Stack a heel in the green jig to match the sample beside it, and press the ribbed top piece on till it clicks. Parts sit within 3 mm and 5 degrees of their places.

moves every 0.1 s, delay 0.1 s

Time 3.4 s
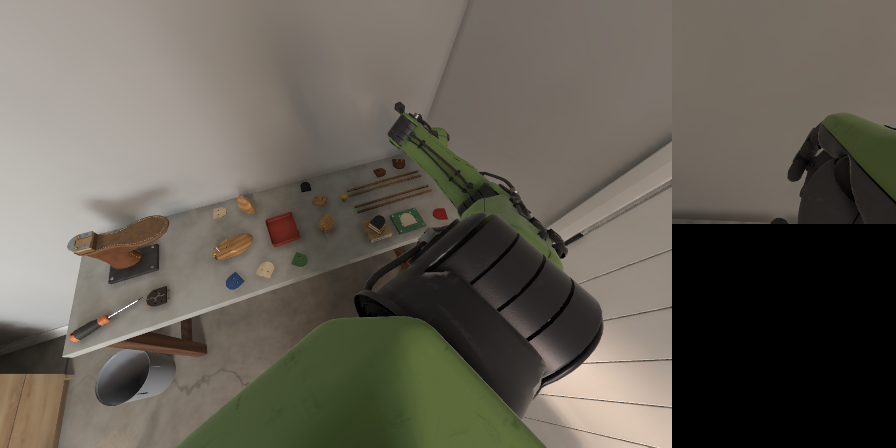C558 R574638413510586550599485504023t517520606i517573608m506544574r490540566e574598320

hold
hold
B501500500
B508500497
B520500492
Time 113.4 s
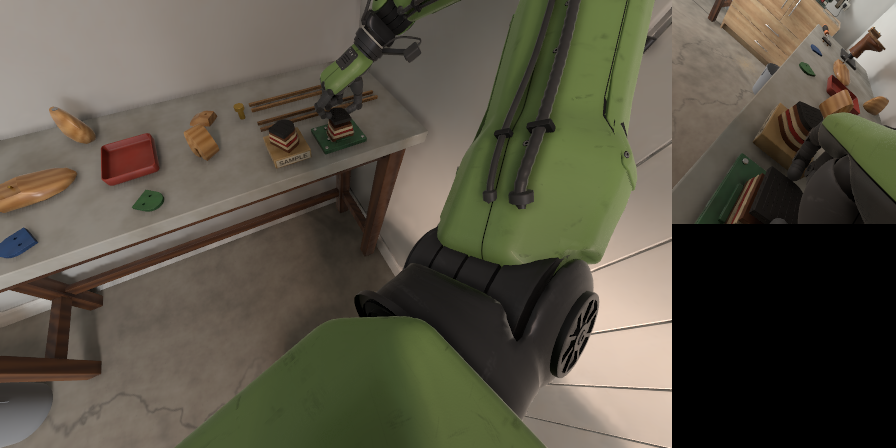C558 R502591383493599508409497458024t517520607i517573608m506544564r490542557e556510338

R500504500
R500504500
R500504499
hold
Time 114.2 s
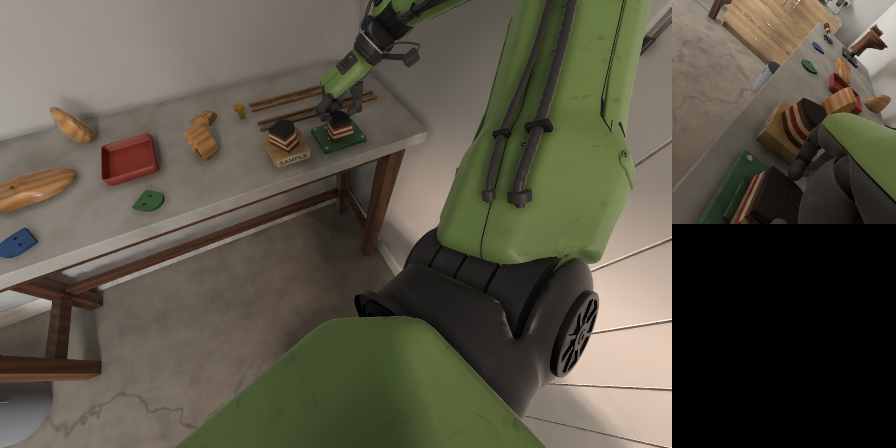C558 R502592383493599509409497458024t517520607i516574608m506544564r490543557e556510338

R500502500t500502500i500498500r500499500
R500501500500499499500t500499500i500501500m500500501r500499501
R500496500499498498500t499498500i500502500m500500501
R500491500498497497500t499497500i500503500
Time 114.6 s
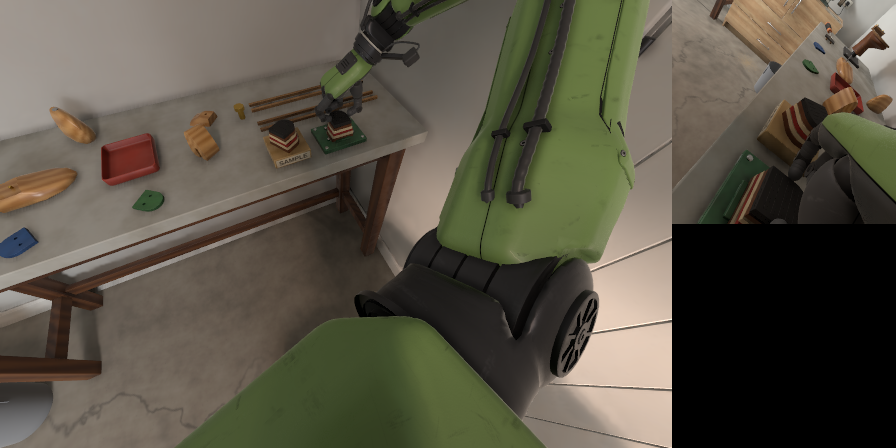C558 R502592383494599509410498457025t517519606i516574608m506544564r490542557e556510338

R500492500m500499503r500499503
Rt500499500m500499506r500499505
R500499500m500500506r500499506
Rm500500506r500499505
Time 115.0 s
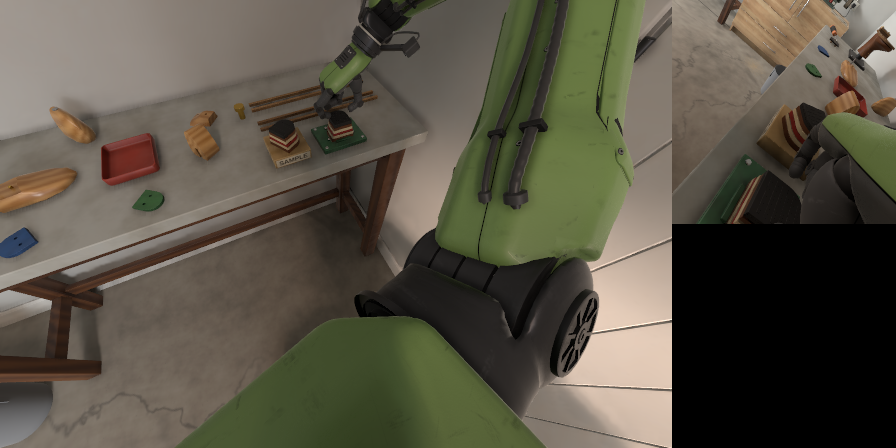C558 R502590383496600507410499456028t516517607i516577608m506544570r490541562e553509338

hold
Rr500500502
Rt501508500i501491500m500500501
Rt501512500i501488500m500500501r500500501
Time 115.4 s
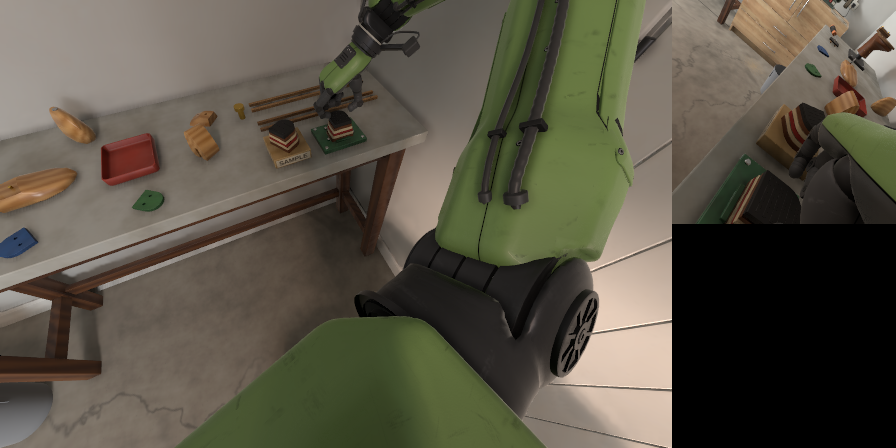C558 R502590383496600507410499456028t516517607i516576608m506543573r490540565e553509338

Rt501511500i501488500
R499500499i501495500
R499501499i500497500
R500501500
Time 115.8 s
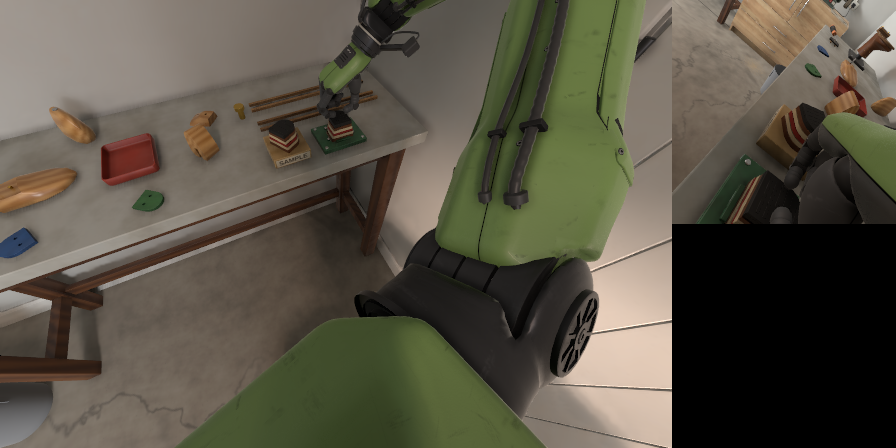C558 R502590383496600507410499456009t517530607i518564608m506543574r490540566e553509338

R500501500t500499498i501493497m500500499r500500499
R500501500t500500499i500499500m499500500r499500500
R500503500t500503499i500497499r500500499
R500506500501500500500t501509497i501494497m500500497r500500497
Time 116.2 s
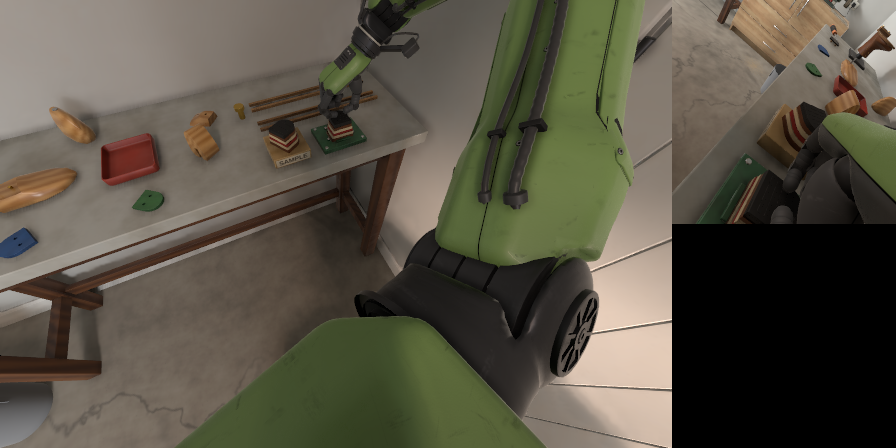C558 R502591383496600507410500456007t517530606i518561607m506543574r490540566e553509338

R500509500502500501500t500501501i500502501m500500501r500500501
R500511500502500501500i499504501
R500511499502501501500i499506503r500500502
R500514500t500495503i499507504
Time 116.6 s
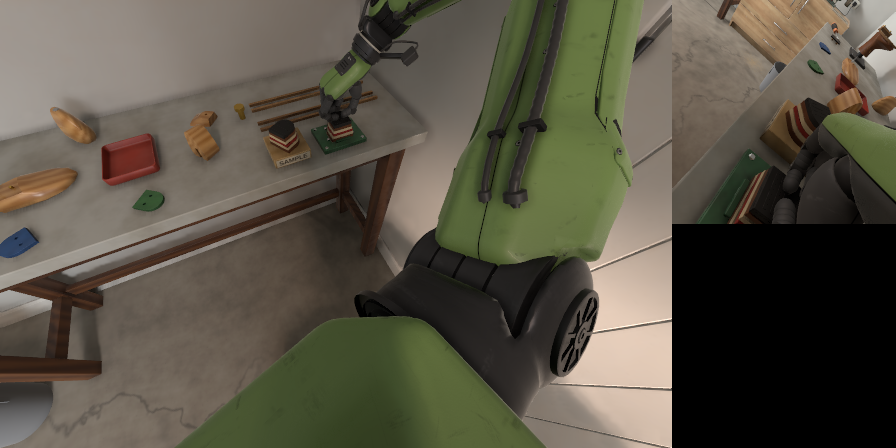C558 R502593384495599510410500456001t517535604i519558605m506543574r490540566e554510339

R500515500501500500500i498507505
R500516500t500495504i498508506
R500516500500500500500i498509507
Rt500494505i498510508
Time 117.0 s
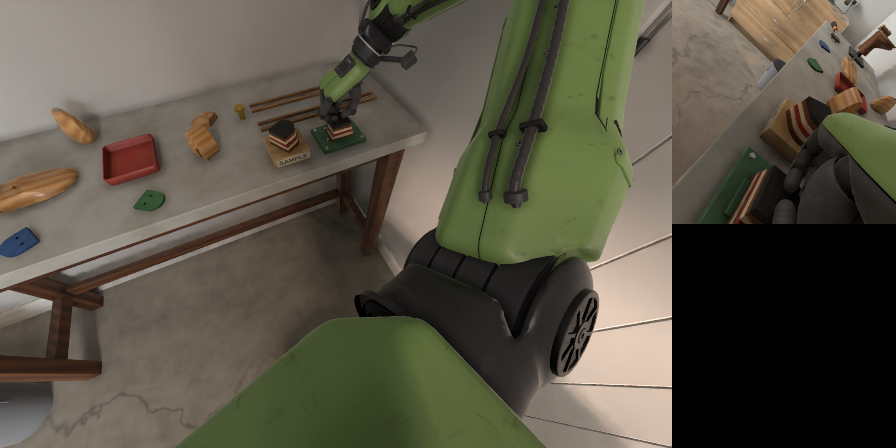C558 R501593385494599512410500456002t517534603i519558603m506543575r490540566e554510340

R500510500i497511508
R500501500497499499500t500493506i497513509
R501497500496499498500i497514509
R500498500t500495504
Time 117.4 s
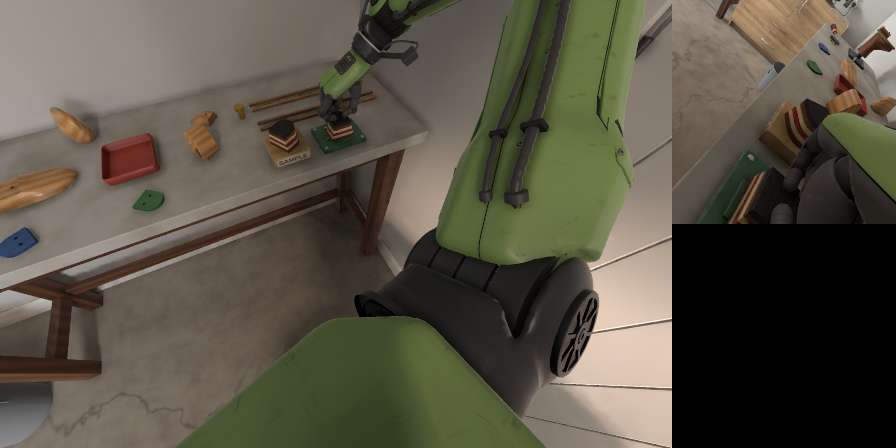C558 R502592383495600508410499455010t518529608i517564609m506543575r490540566e554509338

Rt500498501
R500502500t500503498i499506502
Rt500504497i499504501
R499502500t499497497i498510500
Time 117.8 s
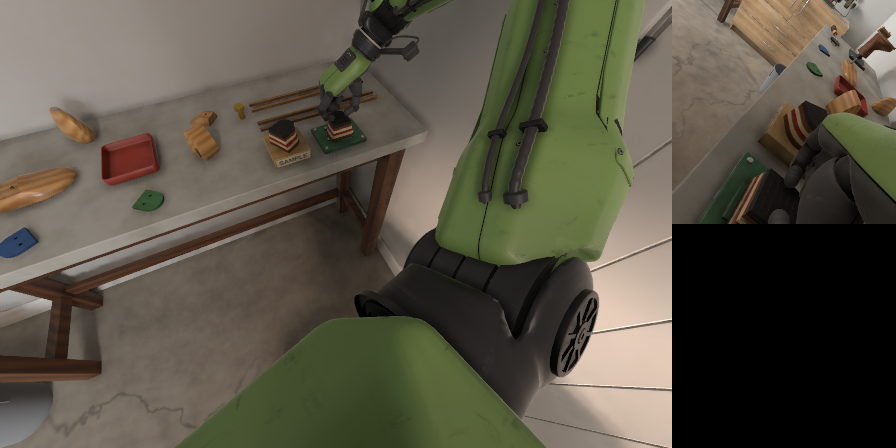C558 R502591383495600508410499455011t517529608i517567610m506543575r490540566e554509338

R499498500t498488499i497519498
R499496500499500499500t498487500i497521497
Ri499508497
R500500500500500500500i501496499
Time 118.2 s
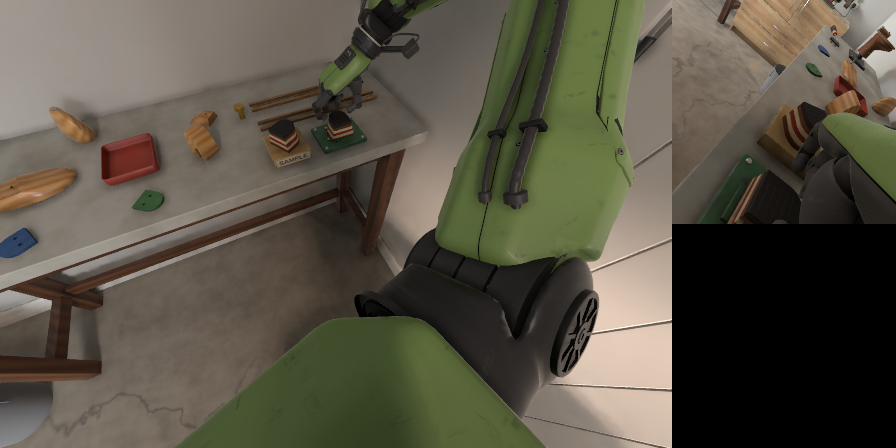C558 R502590383496600507410500455033t516517607i515587608m506543575r490540566e553509338

Ri501492500
R500501500i501494500
Rt500499500
R500502500
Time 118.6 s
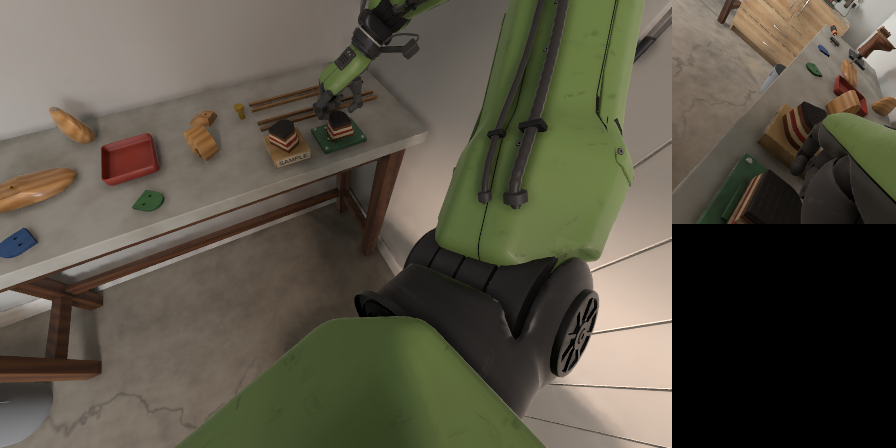C558 R502591383496600507410499456030t515516607i516579608m506543575r490540566e553509338

R500504500501500500500
R500505500
R500505500501500501500
R499504499
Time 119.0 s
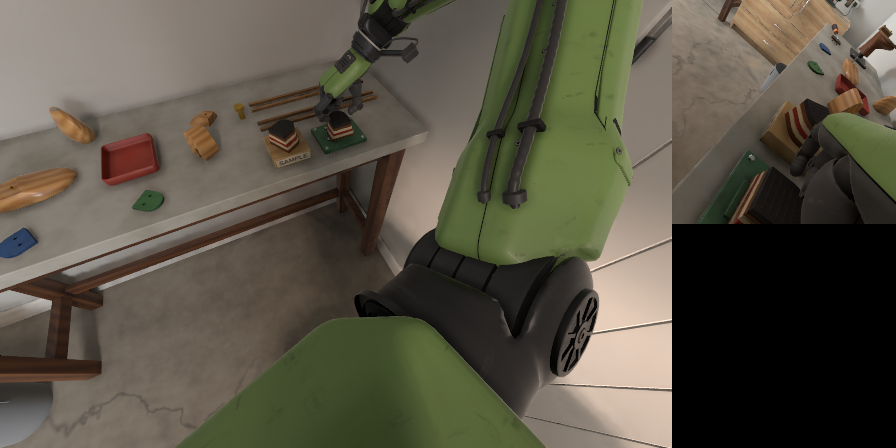C558 R502592383496600508410500455030t515516607i516579608m506543575r490540566e554509338

hold
hold
R500500500t501501500i500498500
R501500500499500499500t501505500i500495500
hold
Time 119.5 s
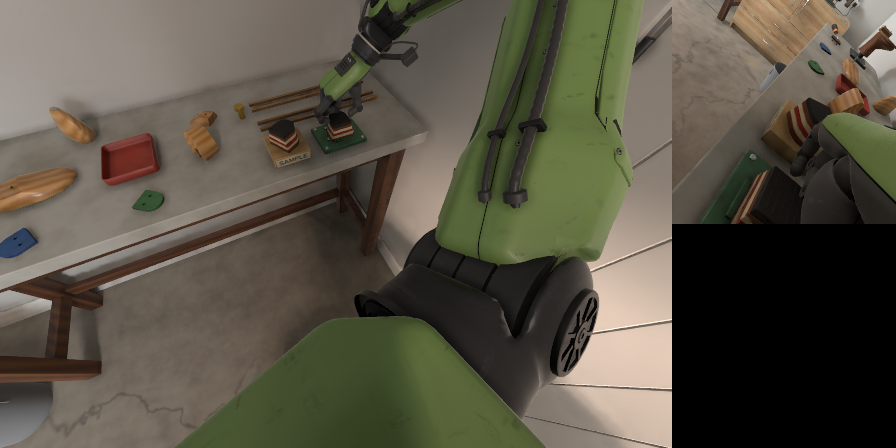C558 R502593383495600509410499455029t516516607i516578608m506543575r490540566e554510339

Rt501504500i501495500
R500499500t500501500i500499500
R499498500t500502499i501497499m500500499r500500499
R499497500t500503498i501496498m500500497r500500497
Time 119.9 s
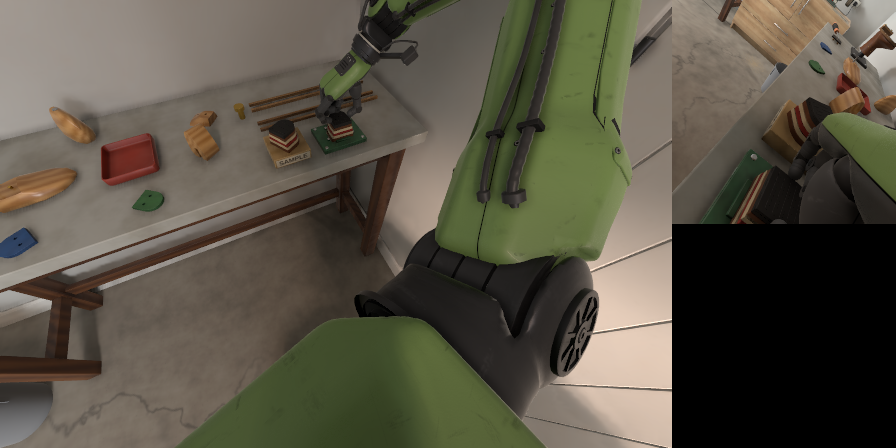C558 R502593383496600508410500456024t517520607i516574608m506543575r490540566e554510339

R500496500
Rt500504499i500495499m501500497r500500497
Rt500505499m501500497r500500497
Rt500506499i500494499m500500497
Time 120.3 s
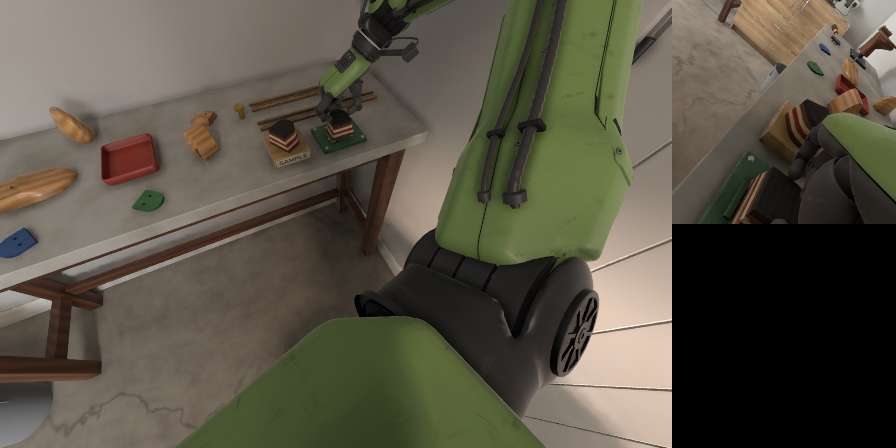C558 R502592383496600508410500455024t517520606i517574607m506543572r490540563e554509338

Rt500507498i501493498m500500497r500500497
Rt500508498i501492497m500500497r500501497
R499500499t501509498i502491497m500500497
R498501499
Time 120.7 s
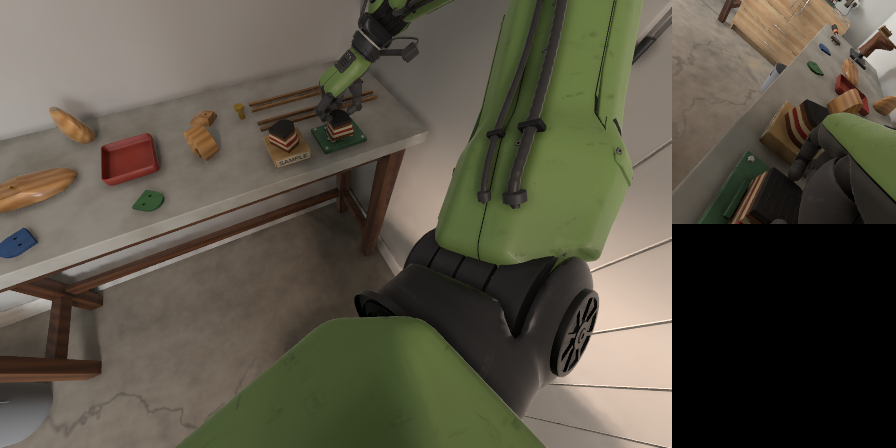C558 R502592383496600508410500455024t516520607i516573608m506543568r490541559e554509338

R499502499m500500497r500501498
R500503500
R500502500
Rm500501499r500501499
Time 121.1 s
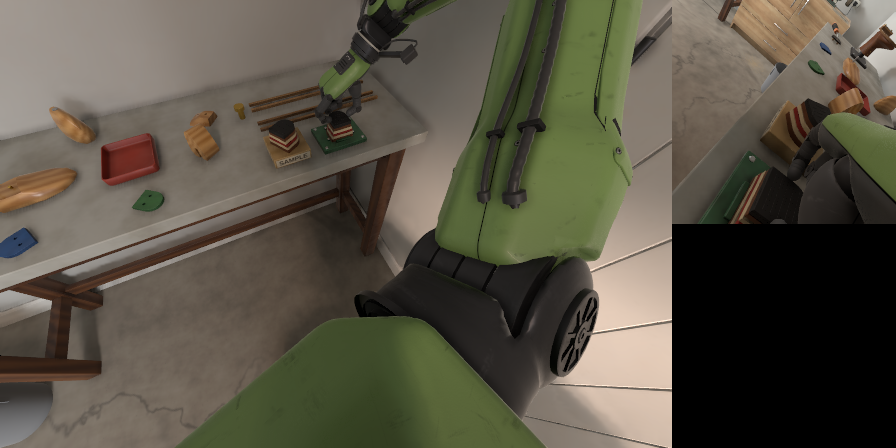C558 R502593383496600508410500456024t517520607i517573608m506543564r490542557e554509339

R500501500500499500500
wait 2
Rt500507498i500493498
Rt500502499i500498499
Rt500499500i500501500
Rt499498500i500502500
Rt499496500i500504500
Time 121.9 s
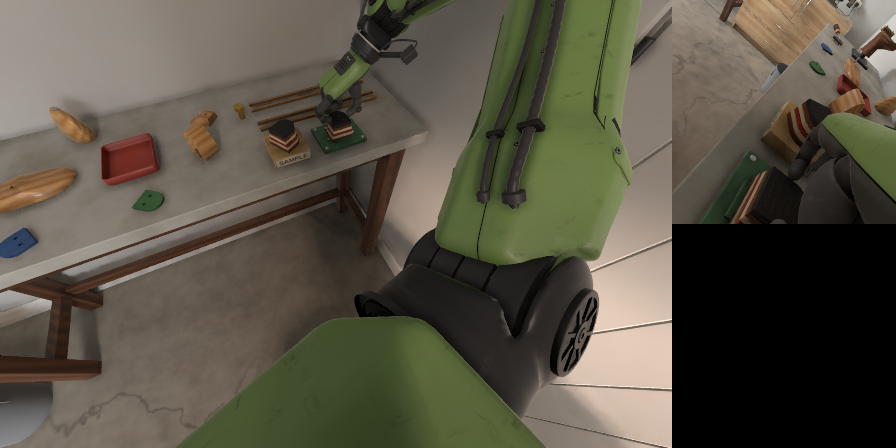C558 R502593383496600508411500455025t517519607i517574608m506544563r490543556e553509339

Rt500495501i500505500
Rt500491509i499511512m500499505r500498504
Rt500488515i499516518m500500506r500497506
Rt499487514m500500506r500498507
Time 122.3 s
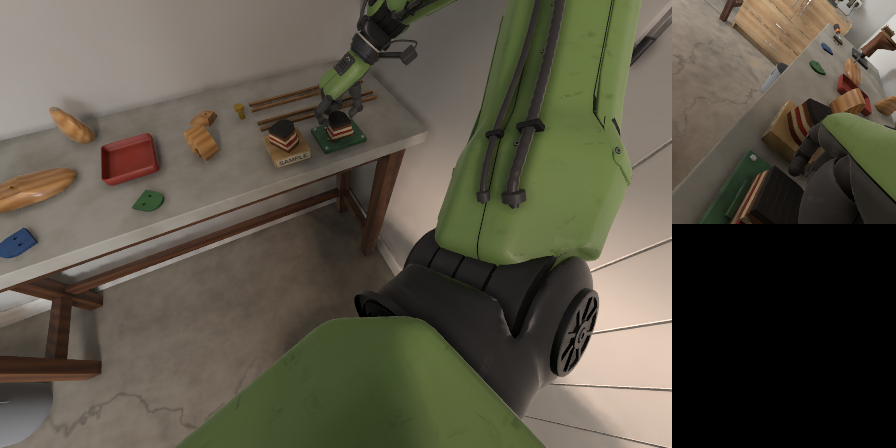C558 R502593383496600508411500455038t516511613i516584616m506544566r490541558e553509339

Rt500491508i500505505m500500506r500500506
Rt501497503i500501501r500500504
Rt500498501m500500503
Rm500500502
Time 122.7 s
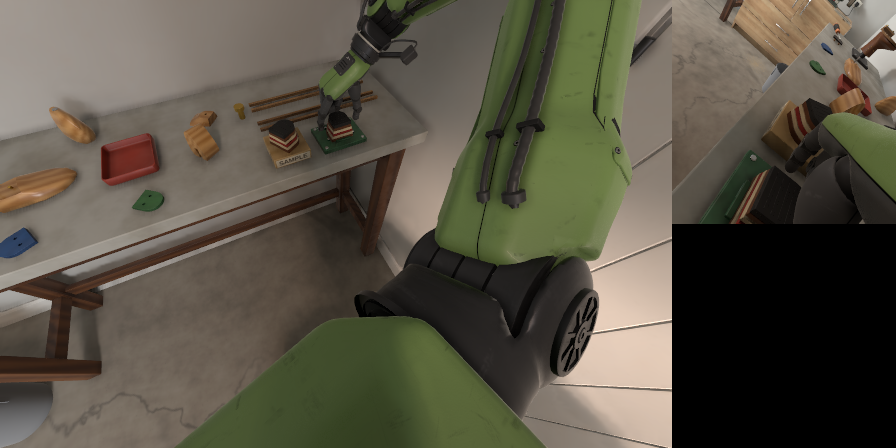C558 R502593383496600508411500455053t516500625i515594626m506544573r490540565e553509339

Rt499499500
Rt499500500
R499498500
R499494500
R500486500499500500500
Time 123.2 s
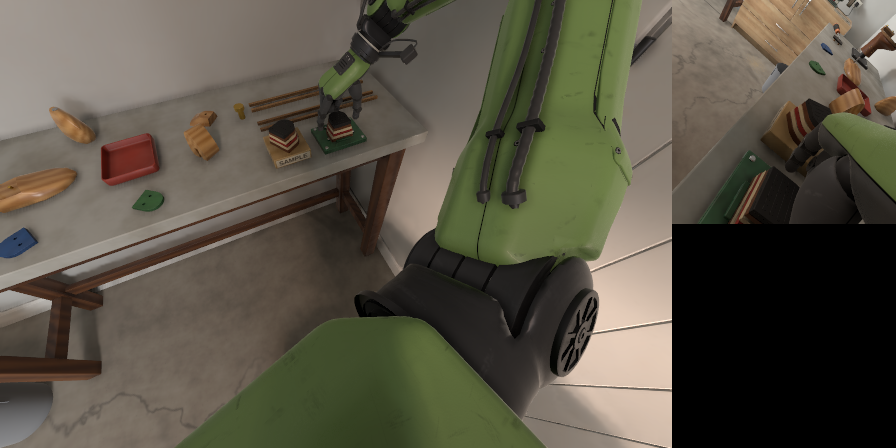C558 R501592383496600508411500455055t515499625i515594626m506544574r490540566e553509339

R501478498497499501500
R505470488493498503500
R510463478488496505500
R514461472486494506500
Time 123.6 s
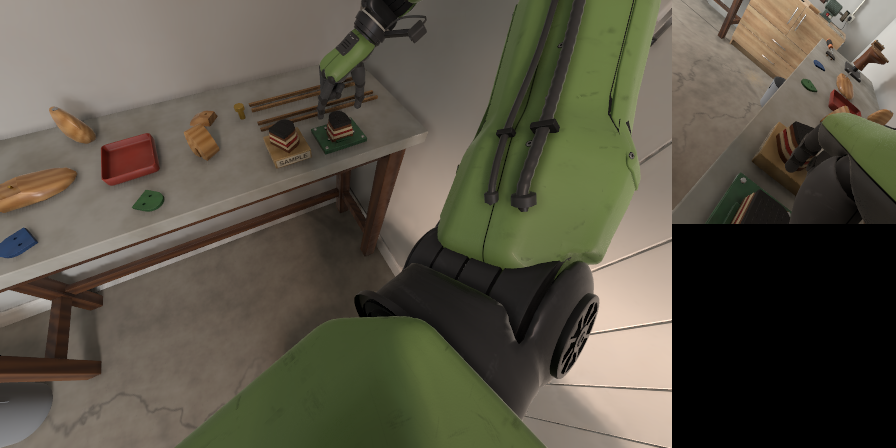C558 R503582380492600500412493453055t515499625i515594626m506544574r490540566e555507337

R515463471486493505500
R512471476489494503500
R508480483492495501500
R504490490
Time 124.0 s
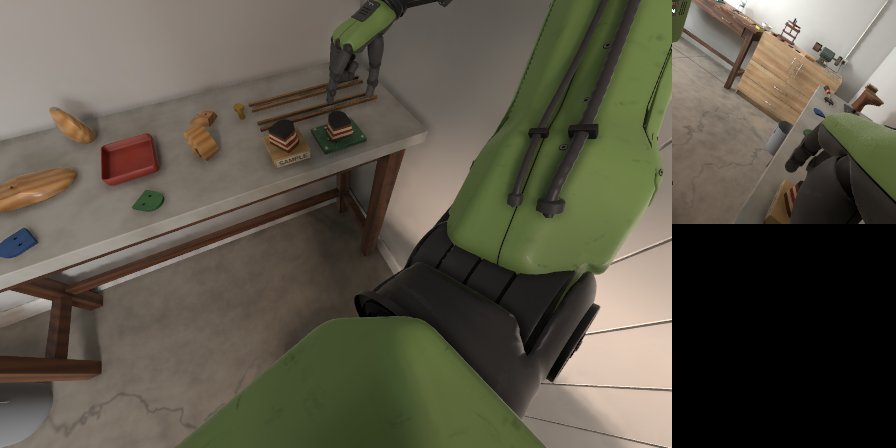C558 R508566368487597481418479447055t515499625i515594626m506544574r490540566e563505332

hold
hold
hold
hold
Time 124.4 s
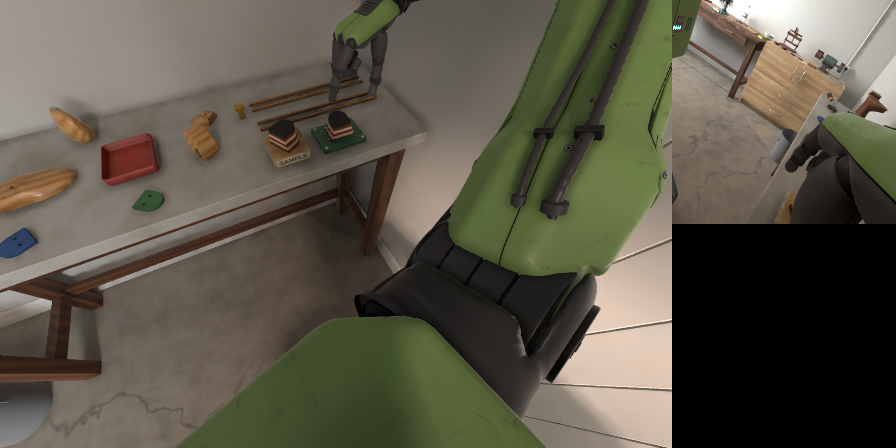C558 R508566367487597479418478447055t515499625i515594626m506544574r490540566e564505332

hold
hold
hold
hold
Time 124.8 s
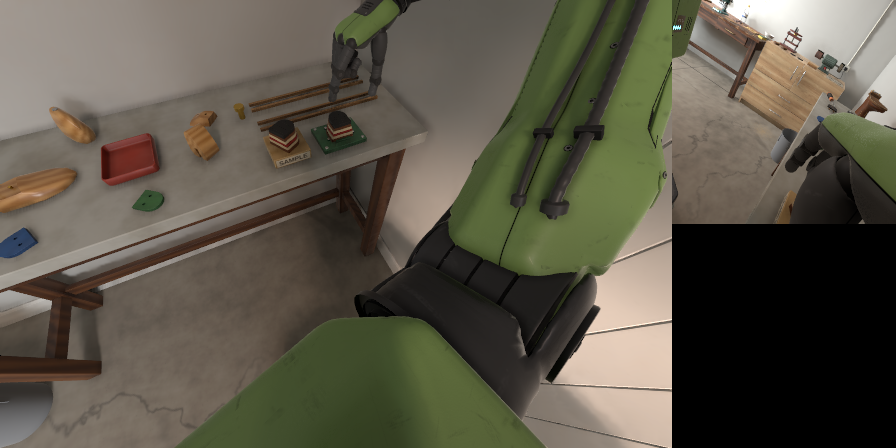C558 R508566367487597479418478447055t515499625i515594626m506544574r490540566e564505332

hold
hold
hold
hold
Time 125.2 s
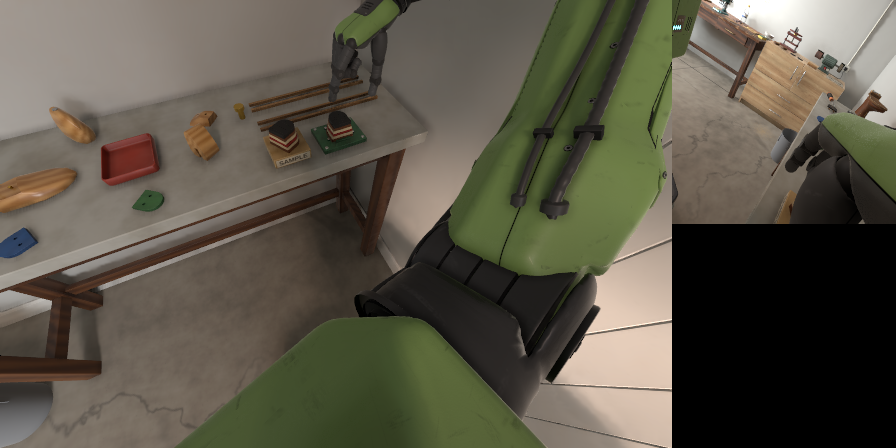C558 R508566367487597479418478447055t515499625i515594626m506544574r490540566e564505332

done
